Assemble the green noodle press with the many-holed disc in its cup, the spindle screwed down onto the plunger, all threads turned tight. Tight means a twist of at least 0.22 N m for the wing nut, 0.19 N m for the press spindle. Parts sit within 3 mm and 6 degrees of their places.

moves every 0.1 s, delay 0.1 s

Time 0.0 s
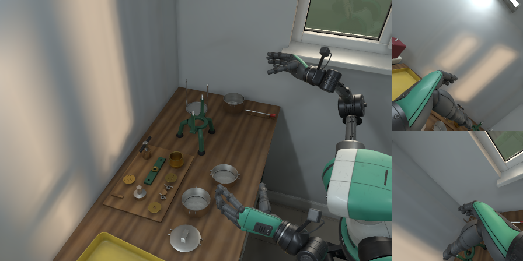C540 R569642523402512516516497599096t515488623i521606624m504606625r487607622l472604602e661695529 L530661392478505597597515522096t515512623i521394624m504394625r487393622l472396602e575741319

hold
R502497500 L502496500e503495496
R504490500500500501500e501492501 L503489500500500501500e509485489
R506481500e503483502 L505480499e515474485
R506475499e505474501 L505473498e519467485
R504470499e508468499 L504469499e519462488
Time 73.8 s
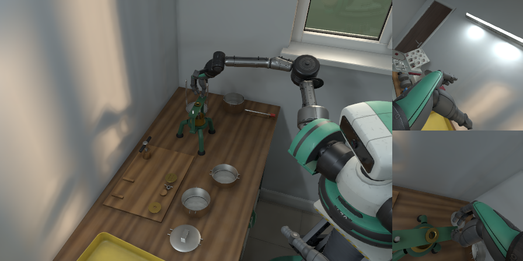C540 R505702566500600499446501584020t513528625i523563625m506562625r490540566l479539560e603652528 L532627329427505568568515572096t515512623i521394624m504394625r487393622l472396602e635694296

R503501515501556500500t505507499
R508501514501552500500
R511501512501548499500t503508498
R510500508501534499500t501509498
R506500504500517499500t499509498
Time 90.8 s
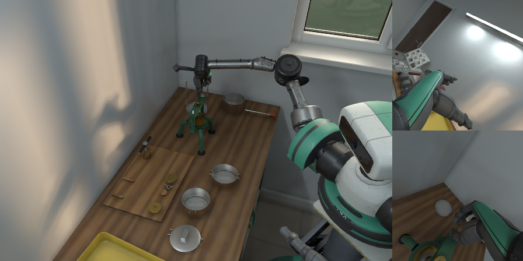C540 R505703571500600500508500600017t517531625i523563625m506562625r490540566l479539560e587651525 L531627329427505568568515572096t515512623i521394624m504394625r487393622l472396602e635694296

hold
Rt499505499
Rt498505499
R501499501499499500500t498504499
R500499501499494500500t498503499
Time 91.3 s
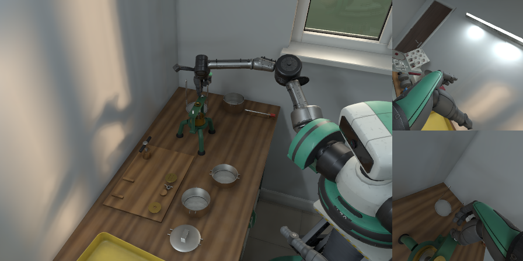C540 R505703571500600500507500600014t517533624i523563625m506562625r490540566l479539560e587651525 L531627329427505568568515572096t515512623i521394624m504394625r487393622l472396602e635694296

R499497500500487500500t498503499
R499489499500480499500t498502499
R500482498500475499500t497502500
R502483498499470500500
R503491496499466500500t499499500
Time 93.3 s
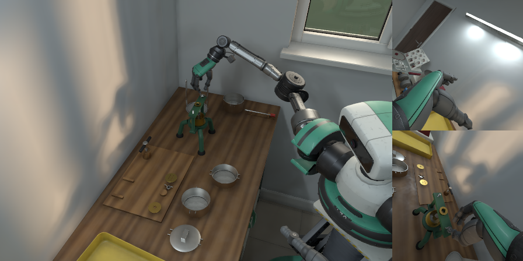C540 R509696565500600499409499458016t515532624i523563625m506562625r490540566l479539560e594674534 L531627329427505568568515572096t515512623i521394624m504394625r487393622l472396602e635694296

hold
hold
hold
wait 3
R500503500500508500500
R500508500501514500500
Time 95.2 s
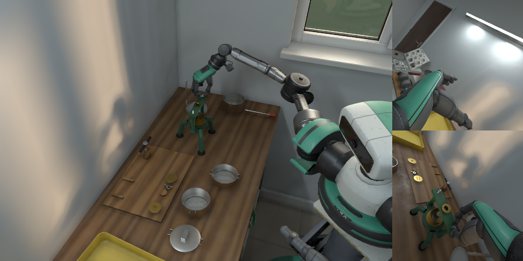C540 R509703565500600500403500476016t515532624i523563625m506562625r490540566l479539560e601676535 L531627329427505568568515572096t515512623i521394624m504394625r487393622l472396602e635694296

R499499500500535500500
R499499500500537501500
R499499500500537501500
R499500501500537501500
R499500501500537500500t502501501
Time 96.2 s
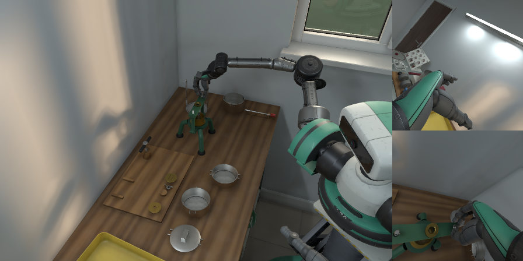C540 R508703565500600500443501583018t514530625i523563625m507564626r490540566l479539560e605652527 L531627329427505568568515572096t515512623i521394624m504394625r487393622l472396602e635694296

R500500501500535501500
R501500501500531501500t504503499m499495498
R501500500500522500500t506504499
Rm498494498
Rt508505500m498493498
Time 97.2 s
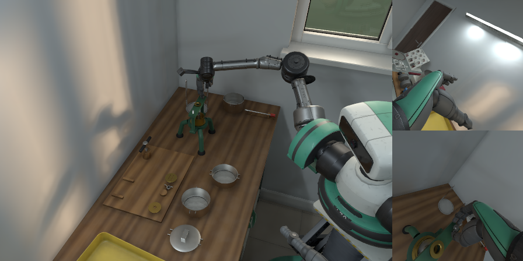C540 R507703566500600501496499600019t512529624i523563625m507565626r490540566l479539560e592647524 L531627329427505568568515572096t515512623i521394624m504394625r487393622l472396602e635694296

Rt511507499m499491496
R501499500500500500500t511507499m499490496
Rt511508499
Rt512508498m498490496
Rm498490496
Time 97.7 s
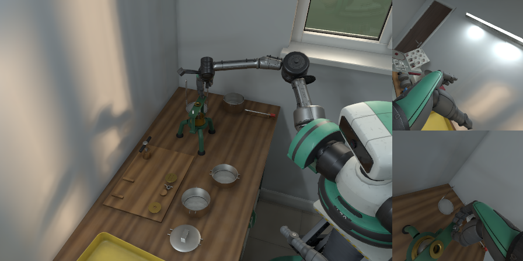C540 R507703566500600501495499600019t513529625i523563625m507564626r490540566l479539560e593647524 L531627329427505568568515572096t515512623i521394624m504394625r487393622l472396602e635694296

R501500500500500500500t512506498i500502500m498492496
R501500500499495500500t512500499i500508500m499498497
R502499499499487500500t513499499m499499497
R502499499499477500500t512498499m499501497
R501495499500470500500t507500498m499501498
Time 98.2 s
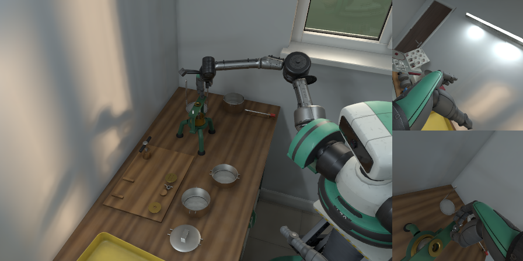C540 R508703566500600500490500599023t516528624i523567625m506564624r490540566l479539560e595648525 L531627329427505568568515572096t515512623i521394624m504394625r487393622l472396602e635694296

R500482497501473501500t502498499m500502499
R498469491503479503500t495498501m501504502e519507503
R490466472508485508500t491497502m501504503e518517508
R482472451513488514500t490498501m501503502e515528512
R477487437516489519500e511529511
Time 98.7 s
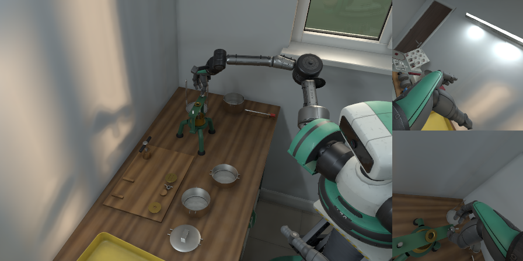C540 R506694561496600504449494586030t521524624i523571625m505569624r490540566l479539560e606652527 L532627329427505568568515572096t515512623i521394624m504394625r487393622l472396602e634694296

R476501433516489521500e504526509
R476513432513488519500e494519507
R476518432508488515500
R476524435503488508500
R477527438500488503500e466503502
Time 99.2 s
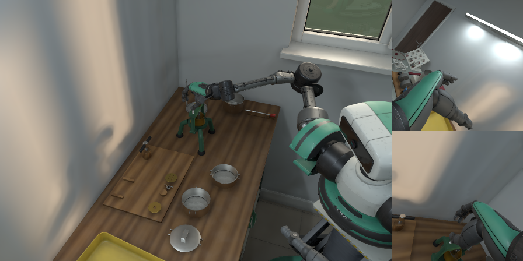C540 R493694530463590524441458569032t515523624i523571625m506570625r490540566l479539560e606663532 L532627329427505568568515572096t515512623i521394624m504394625r487393622l472396602e634694296

R477531440498488501500e462504500
R479533441498488500500
R480537442498489498500
R481540444498490496500
R481544447500491494500
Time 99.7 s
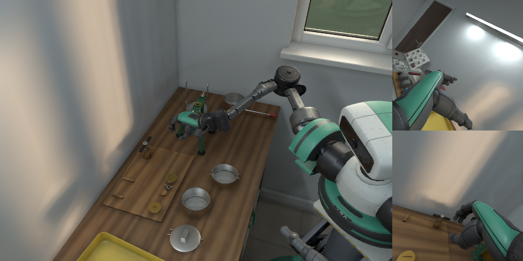C540 R482709499458589515429457556032t515523624i523571625m506570625r490540566l479539560e586667532 L532627329427505568568515572096t515512623i521394624m504394625r487393622l472396602e635694296

R482548451503492492500
R485553456505494493500
R489556463506496494500
R494550476505498497500
R497539488504499499500
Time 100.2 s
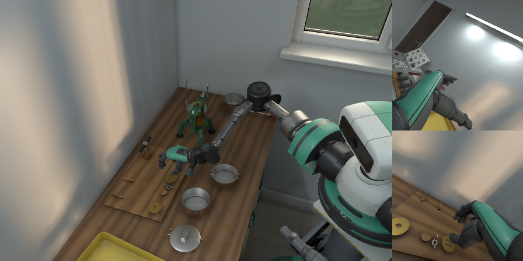C540 R473734476467593515419464545032t515523624i523571625m506570625r490540566l479539560e561682524 L531627329427505568568515572096t515512623i521394624m504394625r487393622l472396602e635694296

R500522497
hold
hold
R500499500
hold
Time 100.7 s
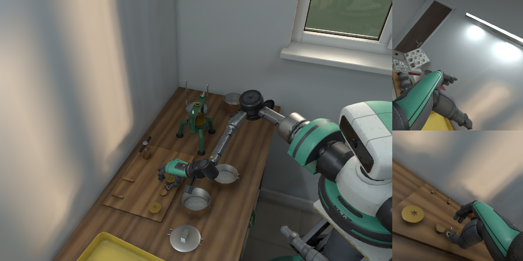C540 R473745473467593518418463543032t515523624i523571625m506570625r490540566l479539560e557687521 L532627329427505568568515572096t515512623i521394624m504394625r487393622l472396602e635694296

hold
R500499500
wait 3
R498502497
R496504494
R494507494
R495508497
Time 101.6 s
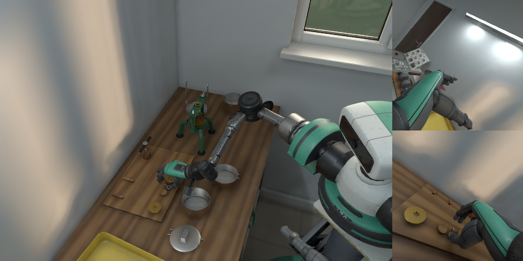C540 R472746472467593518418463543032t515523624i523571625m506570625r490540566l479539560e556688520 L532627329427505568568515572096t515512623i521394624m504394625r487393622l472396602e635694296

R497509500
R500508501
R504505503
R506501505
R506499507
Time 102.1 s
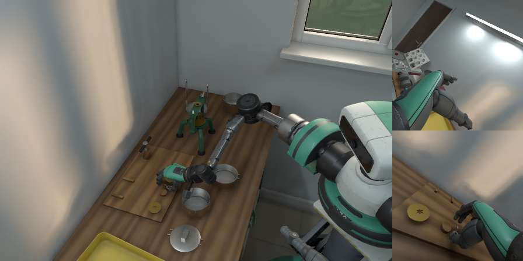C540 R471750472467593518418463543032t515523624i523571625m506570625r490540566l479539560e555690519 L531627329427505568568515572096t515512623i521394624m504394625r487393622l472396602e635694296

R505499509
R504499509
R502499509
R500500508
R500500506
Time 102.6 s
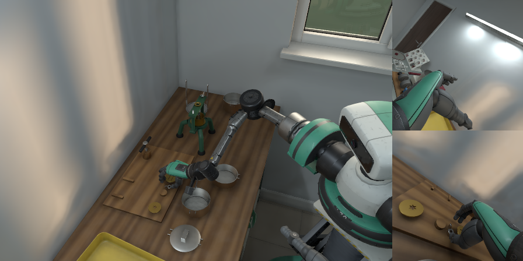C540 R473749476467593518418463543032t515523624i523571625m506570625r490540566l479539560e558687522 L531627329427505568568515572096t515512623i521394624m504394625r487393622l472396602e635694296

R501499503497500496500
R501497499495500491500
R500496496493500486500
R499496493491500482500
R498497494490500481500
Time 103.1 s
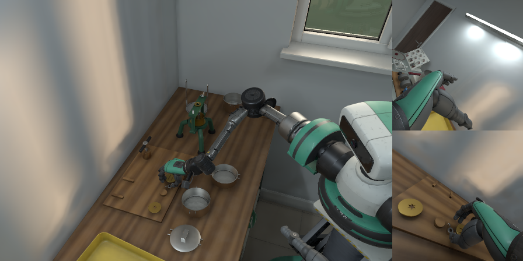C540 R474749476480597511414478546032t515523624i523571625m506570625r490540566l479539560e559685522 L532627329427505568568515572096t515512623i521394624m504394625r487393622l472396602e635694296

R497498496491500483500
R498499498494500489500
hold
hold
hold
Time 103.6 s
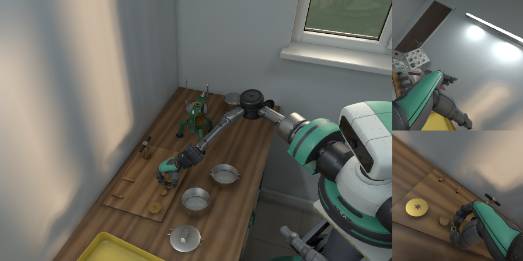C540 R474748474500600500412500547032t515523624i523571625m506570625r490540566l479539560e557686521 L531627329427505568568515572096t515512623i521394624m504394625r487393622l472396602e635694296

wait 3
R500501501500499500500
R501502501500498500500
R502504502500498500500
R502505501500498500500
R501505501
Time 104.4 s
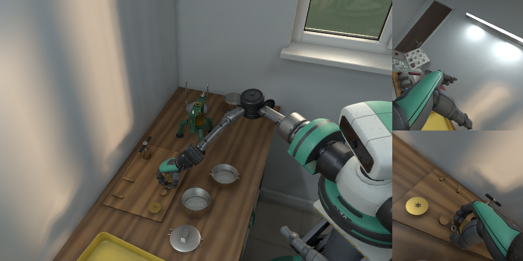C540 R474749474500600500411500545032t515523624i523571625m506570625r490540566l479539560e557686521 L531627329427505568568515572096t515512623i521394624m504394625r487393622l472396602e635694296

R500505500500499500500
R500505500
R500506500
R501506501
R501506500
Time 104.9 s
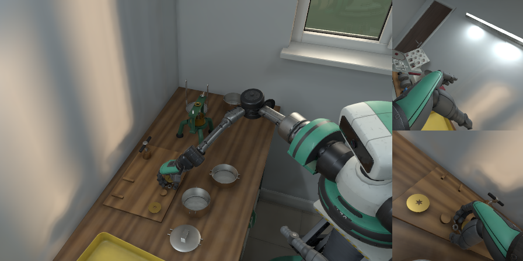C540 R474752474500600500410500544032t515523624i523571625m506570625r490540566l479539560e557686521 L531627329427505568568515572096t515512623i521394624m504394625r487393622l472396602e635694296

R500505500
R500505500
R500500500
hold
hold
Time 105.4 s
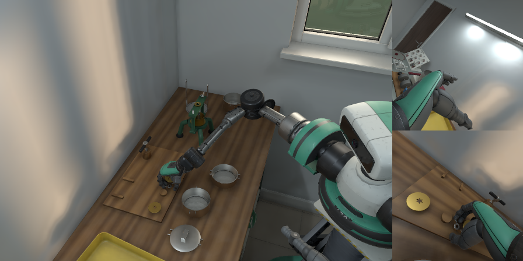C540 R474753474500600500410500544032t515523624i523571625m506570625r490540566l479539560e557686521 L532627329427505568568515572096t515512623i521394624m504394625r487393622l472396602e635694296

hold
Ri501500500
hold
Rt500504500i500497500m500497500
R500499500t500505500i500495500m500496500
Ri500495500m500496500
Rt500504500i500495500m500496500
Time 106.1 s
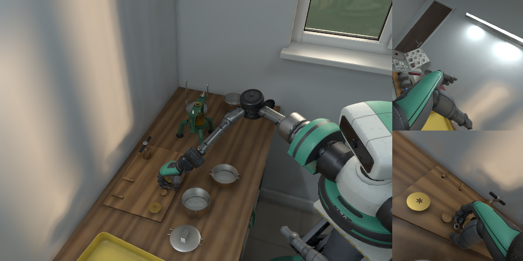C540 R474753474500600500410500544029t515524624i524569625m506569625r490540566l479539560e557686521 L532627329427505568568515572096t515512623i521394624m504394625r487393622l472396602e635694296

R500499500t500504500i500495500m500496500
Rt500504500i500495500m500496500
Rt500504500i500495500m500496500
Rt500504500i500495500m500496500
Rt500502500i500494500m500496500
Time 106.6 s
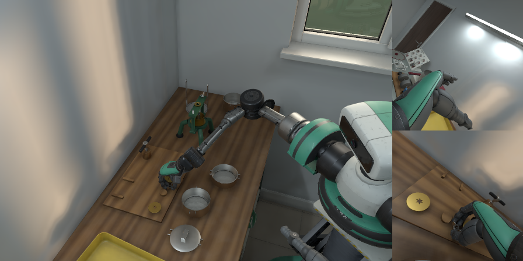C540 R474753474500600500410500544014t515532624i524560626m506562625r490540566l479539560e557686521 L532627329427505568568515572096t515512623i521394624m504394625r487393622l472396602e635694296

Rt500499500m501500500
Rt500505498i499498499m500499499l500500499
Rt501510497i499498498m500498498r500500497l500500497
Rt501508498i499500499m500498499l501500497
Rt500505499m500497499r500500497
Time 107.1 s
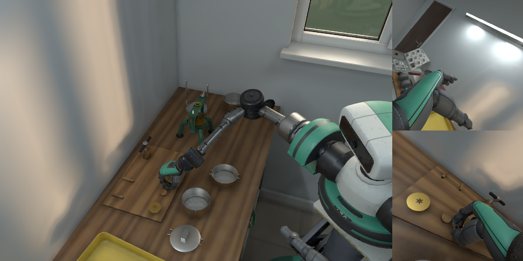C540 R474753474500600500410500544011t515533624i524556625m506560625r490540566l478539559e557686521 L531627329427505568568515572096t515512623i521394624m504394625r487393622l472396602e635694296

Ri499498500m500496499r500500497l501501498
Rl500500498
Rt500505499r500501498l500500498
R500496500i500498499r500501498l500501498
R500485500500499500500
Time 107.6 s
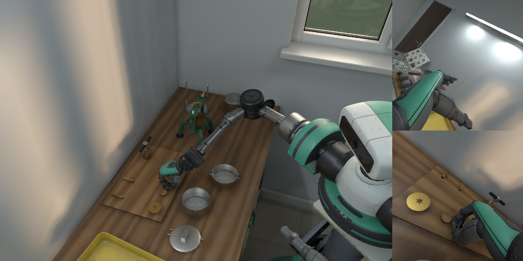C540 R474753474500600500410500544010t515534624i523556626m506561625r490540561l479539555e557686521 L531627329427505568568515572096t515512623i521394624m504394625r487393622l472396602e635694296

R501470503500496501500
R503453511501490504500r500501499
R506441521502483508500
R510439532505477513500
R514443541507474514500t500506498e566456519
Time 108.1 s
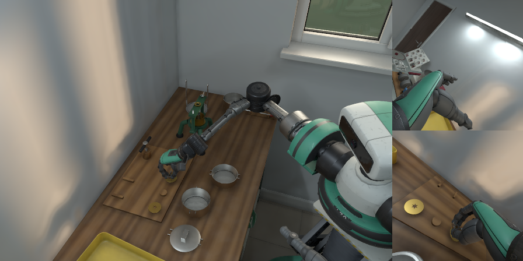C540 R475737478495600501405495532010t515534624i524556625m507561625r490541559l479541554e565678526 L531627329427505568568515572096t515512623i521394624m504394625r487393622l472396602e635694296

R516449547510471513500t500507498m499495498r499501499l500500499e569462512
R516456550511471509500t500508498r499501498
R514464548509474503500i500498499l500501498
R512470545507478497500r500501498e529493501
R510471544505480492500i499497499e513519507
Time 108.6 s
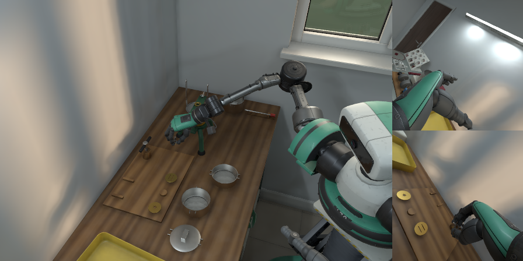C540 R482712500475596509404476484009t515534624i524556625m506560625r490542557l478541552e595660530 L532627329427505568568515572096t515512623i521394624m504394625r487393622l472396602e634694296

R513471550502478486500e497533510
R516472556499476483500
R519474560497477483500
R520481557496482486500
R517492545496488491500
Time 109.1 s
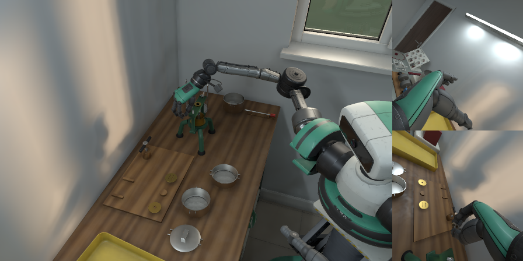C540 R489699523489599505412493453009t515534624i523556625m506560625r490543556l478542551e594669533 L531627329427505568568515572096t515512623i521394624m504394625r487393622l472396602e635694296

R512501531498493495500
R506504515t500507498i500498500
R502502505t500505498i500499500
Rr500499501l501499501
hold
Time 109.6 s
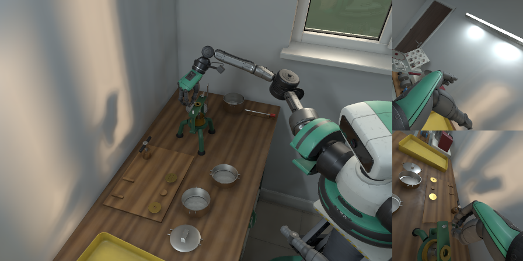C540 R495697540499600500420499440009t515534624i524556625m506560625r490543556l478542551e588671533 L531627329427505568568515572096t515512623i521394624m504394625r487393622l472396602e635694296

Rt500505499r500499502
hold
hold
R505501495
R509502491
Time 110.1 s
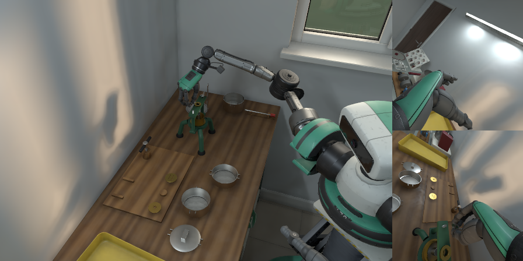C540 R495697540500600500420500440009t515534624i524556625m506560625r490542558l479541552e588671533 L531627329427505568568515572096t515512623i521394624m504394625r487393622l472396602e635694296

R511505490
R509507491
R505506494
hold
R500500500
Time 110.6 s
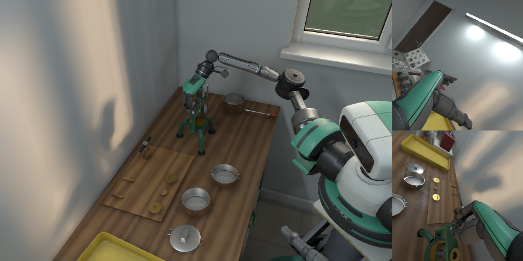C540 R499699536500600500420500440009t515534624i524556625m506560625r490542558l479541552e594671534 L532627329427505568568515572096t515512623i521394624m504394625r487393622l472396602e635694296

hold
hold
R500501500
R500503500
R500505500
R500505500
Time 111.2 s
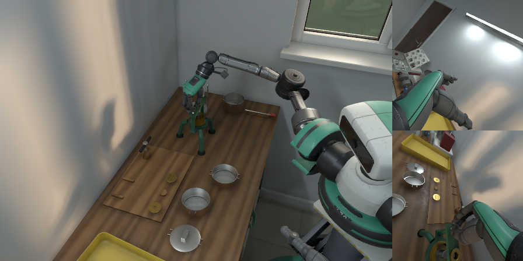C540 R499700536500600500420500440009t515534624i524556625m506560625r490542558l479541552e594671534 L531627329427505568568515572096t515512623i521394624m504394625r487393622l472396602e635694296

R501505500
R501505500
R501506500
R500506500
R500505500t499506499l500500501
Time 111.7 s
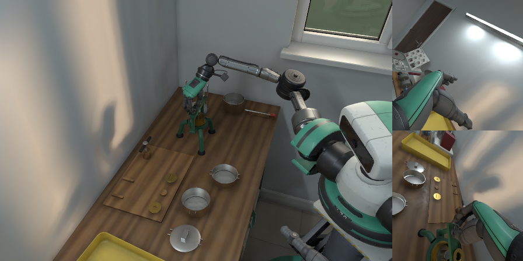C540 R499703536500600500420500440009t515534624i524556625m506560625r490542558l479541552e595672534 L532627329427505568568515572096t515512623i521394624m504394625r487393622l472396602e635694296

R500499500t499507498
Rr500501499l500501500
hold
hold
hold
hold
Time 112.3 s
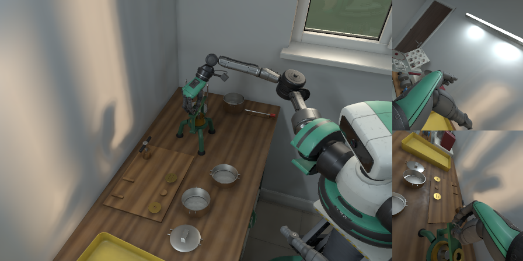C540 R499703536500600500420500440009t515534624i524556625m506560625r490543558l478542553e595672534 L532627329427505568568515572096t515512623i521394624m504394625r487393622l472396602e635694296

Rt499505499m501496499
R500500500500502500500l500499500
R500500500500511500500r500499500
R500500500500521500500t498506498
R500500500501531500500t498505498i500501500m499497498r500500501l501500501
R500500500501537500500t499506498m499496498r500500501
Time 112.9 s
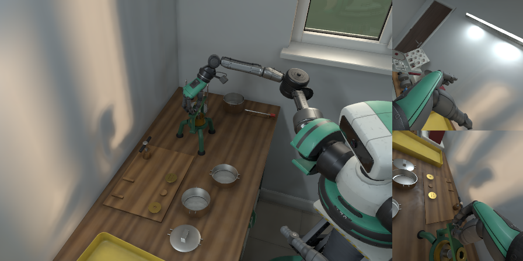C540 R499703536500600500410500456009t514534624i523555625m507560625r490542558l478541553e598670534 L531627329427505568568515572096t515512623i521394624m504394625r487393622l472396602e635694296

R500500501500540500500t501506498
R499500501500540501500i500499500m500494498
R500500500500540501500t502506498r500500499l500500499
R500499499500540501500t502507498i500497499e500472488
R500499500500536500500t503505499i500498499e495488495
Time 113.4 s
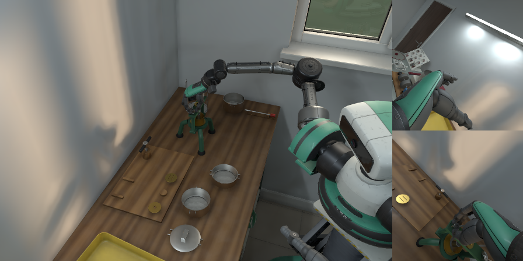C540 R499703536500600500401500516010t513534624i524557626m507561625r490542559l479541553e606656529 L531627329427505568568515572096t515512623i521394624m504394625r487393622l472396602e635694296

R499499500500530500500t503505499
R500499500500518500500t503506499i499498499m499493497e493497499
R500499500500508500500r500501499
Rt502505499i499499500m499495498
Rm500495498r499500500
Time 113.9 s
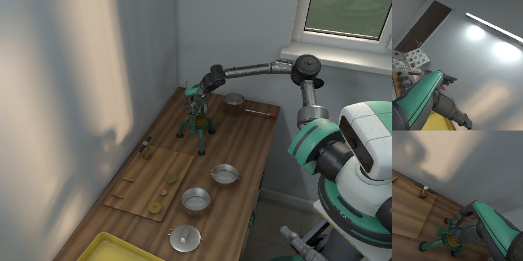C540 R498703536500600500416500555010t514534624i524557625m506561625r490542558l478541552e604652527 L531627329427505568568515572096t515512623i521394624m504394625r487393622l472396602e635694296

R501499500r500500501
Rt503506499
hold
R501499499
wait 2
Rt502504499m500495498
Rt501501500i500499500m500498500
Rt500499500i500501500m500501500
Rt500499500i500501500m500501500
Rt500498500i500502500m500502500
Rt500497500i500503500m500502500
Rt500494500i500507500m500505499r500499501l500500501
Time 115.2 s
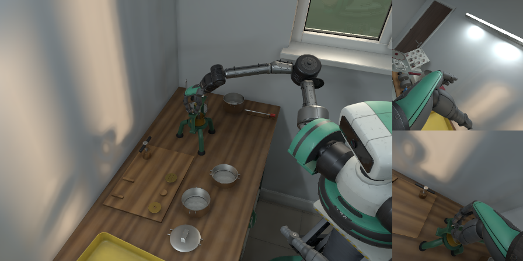C540 R498703536500600500416500555014t514532625i524560626m506564626r490543558l478541552e604652527 L531627329427505568568515572096t515512623i521394624m504394625r487393622l472396602e635694296

Rt501493500i500509500m500507499r500500502l500500503
Rm500505500r500500502l500499503
Ri500503500m500501500r500500502l500500503
Rr500500502l500500502
Rr500498504
Rm500499500l500500502
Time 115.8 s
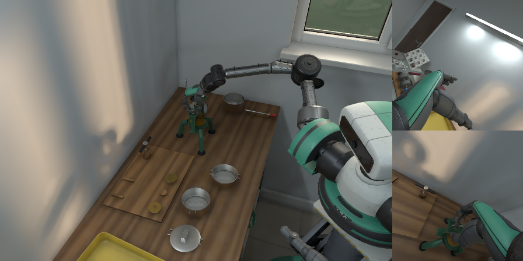C540 R499703536500600500416500555029t515525625i524569626m506569625r490542561l478541556e604652527 L531627329427505568568515572096t515512623i521394624m504394625r487393622l472396602e635694296

Rr500499503
Rr500500502
Rl501499502
hold
Rl501499501
hold
hold
R500500500
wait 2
R500490500t500503499i500497499m500499499
R500481500500498500500t501508499i499495499m500497499r500500499l500500499
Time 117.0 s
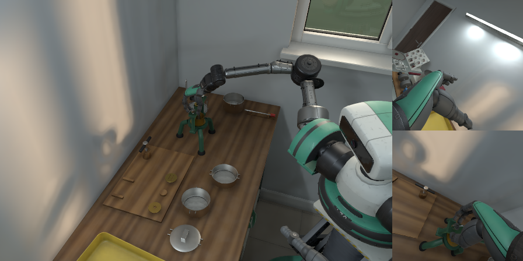C540 R498703536500600500416500555028t515525625i524569626m506568625r490540566l479539560e604652527 L531627329427505568568515572096t515512623i521394624m504394625r487393622l472396602e635694296

R500481500500489500500t500502500i500498500m500499500r499500500l500499500
R500488500500479500500t500506499i500497500m500497500r500500499l500500499
R499493500499472500500t499498500i500501500m500499500r500500501l500500501
R499494500499472500500m500499500
R499495500500477500500t500497501i500501500
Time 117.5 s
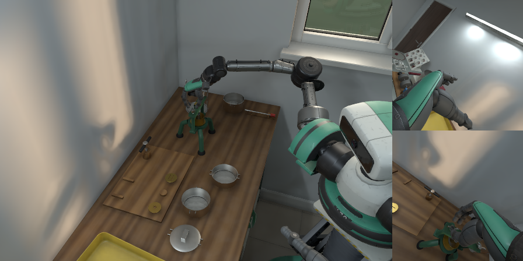C540 R498697536500600501407500538019t515531624i524564625m506566625r490540565l479539559e605656529 L532627329427505568568515572096t515512623i521394624m504394625r487393622l472396602e635694296

R500496499500483500500
R500497499500491500500
hold
hold
hold
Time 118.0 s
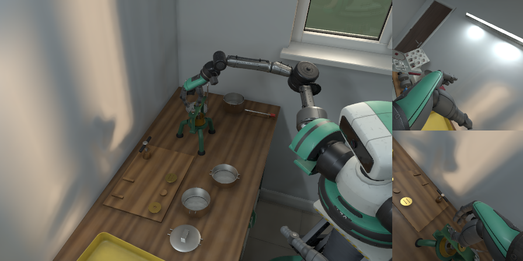C540 R498695535500600500400500509022t515528625i524565625m506565625r490540566l479539560e604661531 L531627329427505568568515572096t515512623i521394624m504394625r487393622l472396602e635694296

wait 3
R500502499500495500500t500502500
R500504497500489500500t500507498i500497499m500498499r500500499l500500499
R500507496500485500500t500503500i500498500m500499500
R500508496500485500500t500503499
R499512497500490500500t501508498i499497499m500497499r500500498l500500498
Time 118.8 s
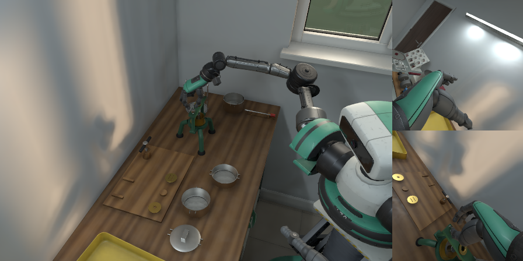C540 R498696534500600500400500496016t515533624i524563625m506564624r490540566l478539559e604664532 L532627329427505568568515572096t515512623i521394624m504394625r487393622l472396602e635694296

R499515498500497500500t500499500i500501500m500501500r500500501l501500500
R497512499500514500500t500504499i500498499m500498499r500500499l501500500
R495505499500531500500t501508498i500496499m500496499r500500497l500501498
R492500501500544500500t501511497i499494499m500495499r500500497l500500497
R490500503500549501500r500500497l501500497
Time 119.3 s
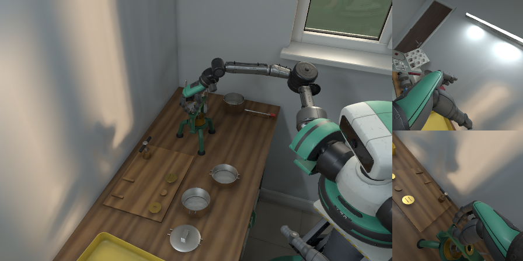C540 R497702534501600500401501514009t515536623i523560624m506561623r490540563l479540557e604662532 L532627329427505568568515572096t515512623i521394624m504394625r487393622l472396602e635694296

R489500507501553501500t500494502i501504502m500503502r500500502l500499503
R490500511501555501500t499491502r500500502
R494500515501555501500t499491502i501504501l500500503
R499501516501553500500t499496500r500500502
R504500515501549500500
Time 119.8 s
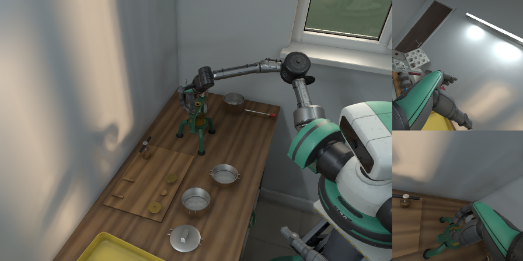C540 R493702538500600500450500587021t515526625i524562625m506563625r490540564l479539559e592648525 L531627329427505568568515572096t515512623i521394624m504394625r487393622l472396602e635694296

R507500512500538500500t499503499
R507494506500502500500t499506499
R507489500500465499500t498507499
R507487496500442499500t497508499
R508491495500437500500t495509498
